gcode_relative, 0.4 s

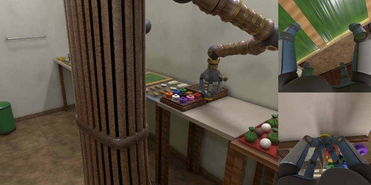R 596 -129 82, 5 7 -100, -48 87 4, 11, tips 0 -15 178, 15 0 178, 0 16 178, -16 0 179. L 616 736 164, 0 0 -100, 0 -100 0, 195, tips 0 110 179, 110 0 179, 0 -110 179, -110 0 179. Base. Camera -667 -751 581, 67 67 -34, 70 -71 -2

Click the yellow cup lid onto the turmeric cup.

T1 G91 G1 X0.6 Y82.0 Z42.8 A0.0 B0.2 C3.4 S0.0
T1 M100 (thumb) 0.0 1.9 -0.9
T1 M100 (index) -2.8 0.1 -2.0
T1 M100 (middle) 0.0 -3.8 -1.9
T1 M100 (ring) 3.9 -0.1 -1.9
T2 G91 G1 X0.2 Y0.3 Z-0.3
